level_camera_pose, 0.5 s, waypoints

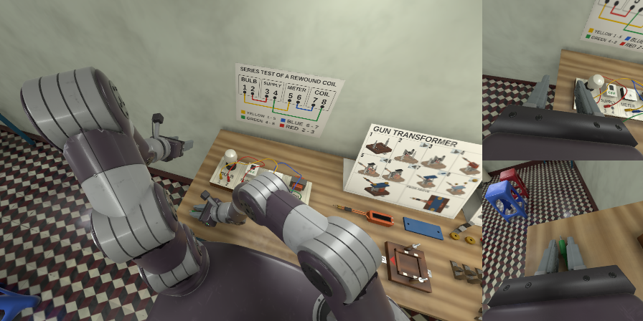R -180 769 328, -76 59 28, 34 0 94, 20. L -209 542 494, 25 62 74, 95 0 -31, 50. Base. Camera 787, 0 80 60, 100 0 0
R455692332424559528534500594020 L448635373525562574595500469050 B500500500

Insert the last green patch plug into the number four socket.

R455692332424559528534500594000
